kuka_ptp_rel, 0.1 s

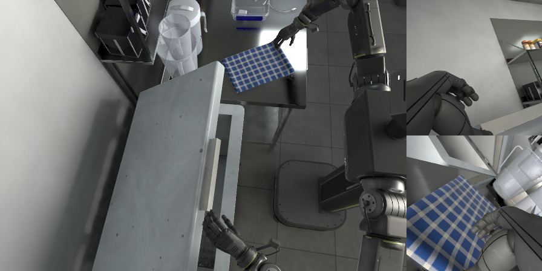R joints -23 121 -53 84 -138 -50 -131, 323 -592 961, 6 3 -100, 88 47 7, 60, tips 13 3 105, 18 75 106, 3 76 105, -10 76 102, -23 77 91. L joints 18 82 -8 109 160 -16 -48, 539 304 1256, 55 -70 -45, -61 4 -79, 46, tips 12 -10 105, 18 -69 105, 3 -69 105, -10 -69 102, -23 -71 92. Torso joints 775. Camera 494 359 2041, 15 -36 -92, -98 -14 -10

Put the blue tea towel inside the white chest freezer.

R: PTP_REL {A1 -1.16, A2 -1.96, A3 1.60, A4 -0.75, A5 -0.33, A6 1.42, A7 -0.31}
R: GRIP(60.6)
L: PTP_REL {A1 4.24, A2 -1.96, A3 -4.39, A4 -0.10, A5 -4.86, A6 1.02, A7 3.39}
L: GRIP(46.7)
